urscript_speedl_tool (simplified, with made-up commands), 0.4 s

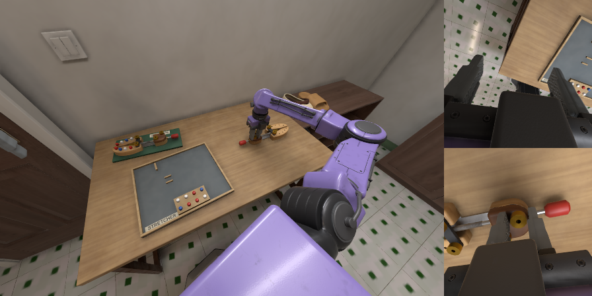R 169 533 550, 0 100 0, -92 0 -38, 29. L -533 277 198, 0 100 0, 78 0 63, 94. Base. Head -39 49. Camera 593, 0 75 66, 100 0 0

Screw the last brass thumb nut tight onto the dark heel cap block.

right: speedl(in_tool([-0.001, 0.001, -0.001, 0.00, 0.00, -0.59]), a=5)
right: rq_move(177)
left: speedl(in_tool([0.000, 0.000, 0.000, 0.00, 0.00, 0.00]), a=5)
left: rq_move(0)
set_base([0.000, 0.000, 0.000])
set_head([0.00, 0.00])
